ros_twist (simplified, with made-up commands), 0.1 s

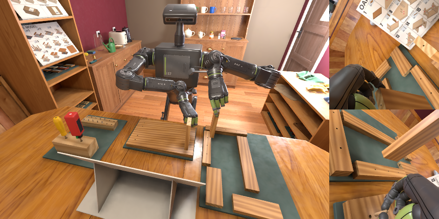R 364 132 830, 20 -3 -98, 68 73 12, 0, tips 18 36 106, 19 53 108, 6 44 67, -10 41 59, -22 41 54. L 425 246 1000, -1 29 -96, -100 -1 1, 37, tips 16 -10 124, 15 -82 126, 6 -44 67, -10 -41 59, -22 -41 54. Base. Camera 1055 164 1397, -81 -20 -56, -24 97 0

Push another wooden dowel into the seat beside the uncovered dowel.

right_twist: {linear: {x: 0.000, y: 0.000, z: 0.000}, angular: {x: 0.00, y: 0.00, z: 0.00}}
right_gripper: {position: 0.000}
right_thumb: {thumb_x: 0.000, thumb_y: 0.000, thumb_z: 0.000}
right_index: {index_x: 0.000, index_y: 0.000, index_z: 0.000}
right_middle: {middle_x: 0.000, middle_y: 0.000, middle_z: 0.000}
right_ring: {ring_x: 0.000, ring_y: 0.000, ring_z: 0.000}
right_little: {little_x: 0.000, little_y: 0.000, little_z: 0.000}
left_twist: {linear: {x: 0.000, y: 0.000, z: 0.000}, angular: {x: 0.00, y: 0.00, z: 0.00}}
left_gripper: {position: 0.023}
left_thumb: {thumb_x: 0.000, thumb_y: 0.000, thumb_z: 0.000}
left_index: {index_x: 0.000, index_y: 0.000, index_z: 0.000}
left_middle: {middle_x: 0.000, middle_y: 0.000, middle_z: 0.000}
left_ring: {ring_x: 0.000, ring_y: 0.000, ring_z: 0.000}
left_little: {little_x: 0.000, little_y: 0.000, little_z: 0.000}
cmd_vel: {linear: {x: 0.000, y: 0.000}, angular: {z: 0.00}}
